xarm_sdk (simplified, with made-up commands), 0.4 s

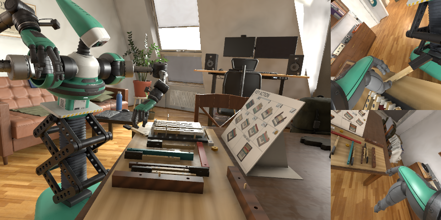R 418 -384 304, 1 0 -100, 100 -1 1, 96, tips 15 -12 123, 23 106 124, 6 106 125, -10 40 71, -21 38 65. L 425 68 55, -1 -3 -100, 30 95 -3, 25, tips 15 -27 124, 24 -67 126, 6 -67 125, -10 -40 66, -22 -39 60. Base. Camera 1084 -758 352, -52 83 -20, 84 54 5
right.set_servo_cartesian([417.6, -383.8, 304.4, 179.3, -0.2, 89.6])
right.set_gripper_position(850)
right.move_thumb(15.1, -12.2, 123.0)
right.move_index(23.2, 105.5, 124.3)
right.move_middle(5.9, 106.3, 125.3)
right.move_ring(-10.4, 39.7, 70.5)
right.move_little(-21.3, 38.2, 65.4)
left.set_servo_cartesian([424.8, 67.6, 55.4, -178.1, 0.0, 162.5])
left.set_gripper_position(221)
left.move_thumb(15.2, -26.9, 124.1)
left.move_index(23.9, -66.6, 125.5)
left.move_middle(6.2, -67.3, 125.0)
left.move_ring(-9.6, -40.4, 65.9)
left.move_little(-21.6, -39.2, 59.9)
base.move(0.0, 0.0, 0.0)

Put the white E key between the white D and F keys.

right.set_servo_cartesian([417.6, -383.6, 304.5, 179.3, -0.2, 89.6])
right.move_thumb(14.9, -12.0, 123.1)
right.move_index(22.6, 105.7, 124.2)
right.move_middle(5.5, 106.3, 125.3)
right.move_ring(-10.0, 39.8, 67.3)
right.move_little(-21.4, 39.2, 59.3)
left.set_servo_cartesian([430.7, 66.8, 47.7, -178.3, 0.0, 162.7])
left.move_thumb(14.9, -27.1, 124.2)
left.move_index(24.3, -66.6, 126.1)
left.move_ring(-9.7, -40.4, 65.2)
left.move_little(-21.5, -39.2, 60.0)
base.move(0.0, 0.2, 0.0)
